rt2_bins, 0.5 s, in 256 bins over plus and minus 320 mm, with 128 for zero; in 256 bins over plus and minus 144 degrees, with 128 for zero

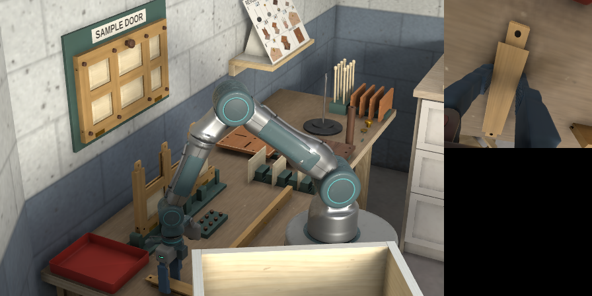R 433 280 12, -1 -1 -100, -4 -100 1, 43. Base. Camera -509 1792 1310, 41 -80 -43, -89 -45 0

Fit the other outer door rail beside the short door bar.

0 128 128 138 128 128 128 159 128 128 128
